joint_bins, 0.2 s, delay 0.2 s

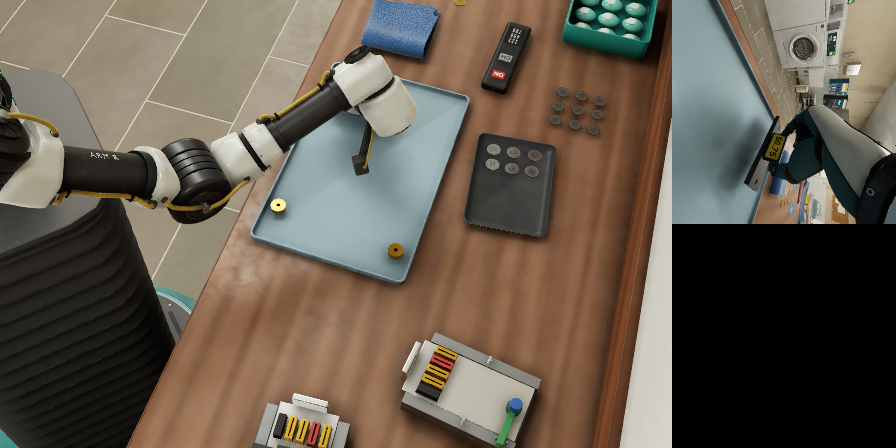R joints 41 -4 68 51 -95 -128, 602 -33 73, 55 40 -74, -59 81 0, 27, tips 16 16 124, 16 73 125, 6 44 68, -10 40 60, -21 39 54. Torso joints 380. Base. Camera 105 -886 1192, 25 48 -84, 88 -47 0

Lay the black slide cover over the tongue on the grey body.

110 147 157 136 141 151 33 128 128 128 128 128 128 128 128 126 128 128 128 128 129 126 128 128 128 128
